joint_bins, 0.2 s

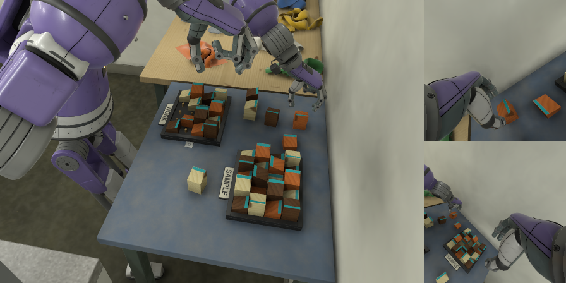R joints 152 86 -97 132 -87 92 -134, 335 -300 410, 1 0 -100, 100 0 1, 51, tips 15 14 124, 24 80 126, 6 80 125, -10 40 66. L joints 102 8 -118 65 -117 42 -114, 610 -27 86, 0 0 -100, -98 22 0, 51, tips 15 -14 124, 24 -80 126, 6 -80 126, -10 -40 66. Torso joints 514. Base. Camera 298 -804 730, 3 70 -71, 100 -5 -1

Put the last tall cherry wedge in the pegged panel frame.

128 128 128 128 128 128 128 135 128 128 128 128 128 128 128 128 128 128 128 128 127 128 128 127 127 127 129 135 128 128 128 128 128 128 128 128 128 128 128 128 128 128 128 128
